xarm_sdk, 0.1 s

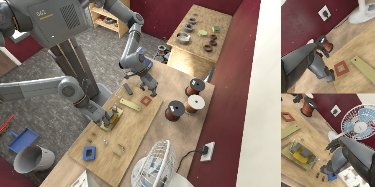R 564 -164 153, 3 -13 -99, 96 27 0, 64, tips 17 6 124, 27 87 125, 6 87 124, -13 40 66. L 612 146 111, 1 0 -100, -98 -19 -1, 28, tips 17 -15 117, 26 -75 114, 6 -44 73, -13 -40 65. Camera 840 -206 790, -32 40 -86, 72 69 5
right.set_servo_cartesian([564.3, -164.1, 152.8, -179.7, 7.4, 105.6])
right.set_gripper_position(565)
right.move_thumb(17.0, 6.4, 123.7)
right.move_index(27.2, 86.5, 124.7)
right.move_middle(5.6, 86.9, 124.5)
right.move_ring(-13.1, 40.0, 66.5)
left.set_servo_cartesian([612.1, 145.7, 110.7, -179.3, 0.0, -79.2])
left.set_gripper_position(244)
left.move_thumb(17.4, -15.5, 116.9)
left.move_index(26.4, -75.3, 114.1)
left.move_middle(5.6, -43.7, 73.3)
left.move_ring(-13.1, -40.2, 65.3)

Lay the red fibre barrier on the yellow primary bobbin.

right.set_servo_cartesian([578.3, -217.8, 161.1, -179.8, 5.1, 105.3])
right.set_gripper_position(566)
right.move_thumb(17.0, 6.0, 123.7)
right.move_index(27.7, 86.6, 124.7)
right.move_middle(5.6, 87.3, 124.5)
right.move_ring(-13.3, 40.0, 65.9)
left.set_servo_cartesian([615.6, 142.2, 73.8, -178.7, 0.0, -78.2])
left.set_gripper_position(318)
left.move_thumb(17.3, -10.3, 114.7)
left.move_index(27.2, -81.6, 114.9)
left.move_middle(5.6, -43.6, 75.3)
left.move_ring(-13.1, -40.0, 67.2)
